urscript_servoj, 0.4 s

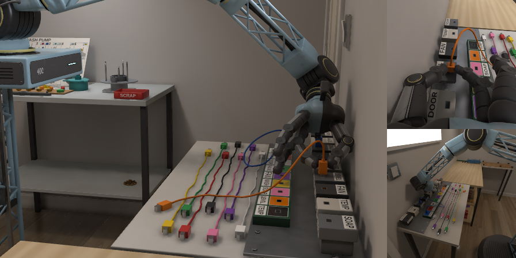R joints 11 70 24 68 96 -79 45, 893 -203 88, 1 -83 -56, -100 -1 -1, 12, tips 0 -21 176, 30 95 176, 0 15 177, -30 94 176. Torso joints 596. Base. Camera 799 -1277 394, -17 96 -22, 98 17 0
servoj([0.1903, 1.2287, 0.4137, 1.1885, 1.6778, -1.3859, 0.7915])
rq_move(235)
set_thumb([0.000, -0.021, 0.176])
set_index([0.030, 0.095, 0.176])
set_middle([0.000, 0.015, 0.177])
set_ring([-0.030, 0.094, 0.176])
set_torso([0.596])
set_base([0.000, 0.000, 0.0000])

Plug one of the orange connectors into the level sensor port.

servoj([0.1916, 1.2336, 0.4132, 1.1840, 1.6788, -1.3836, 0.7887])
rq_move(230)
set_thumb([0.000, -0.022, 0.176])
set_base([0.000, 0.000, -0.0001])
